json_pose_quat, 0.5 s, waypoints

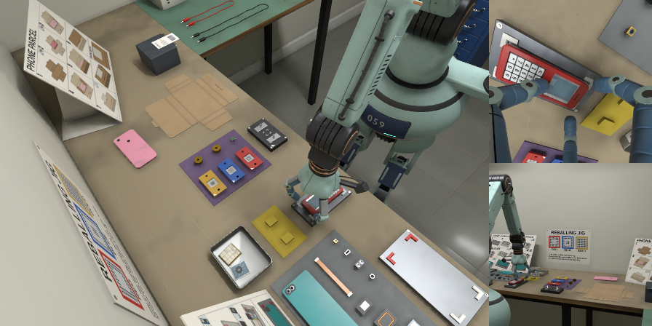R 442 -7 856, 4 -1 -100, 98 -19 4, 62, tips 0 -38 141, 34 20 142, -34 19 142. Base. Camera 801 137 1548, -41 -42 -81, -65 76 -6
{"arm": {"position": [0.442, -0.007, 0.856], "rotation": [0.017, 0.770, 0.638, 0.014], "gripper": 0.062, "thumb": [0.000, -0.038, 0.141], "index": [0.034, 0.020, 0.142], "middle": [-0.034, 0.019, 0.142]}, "base": [0.000, 0.000, 0.000]}

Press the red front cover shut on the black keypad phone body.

{"arm": {"position": [0.442, -0.007, 0.876], "rotation": [0.020, 0.770, 0.638, 0.016], "gripper": 0.063, "thumb": [0.000, -0.040, 0.142], "index": [0.035, 0.019, 0.142]}}
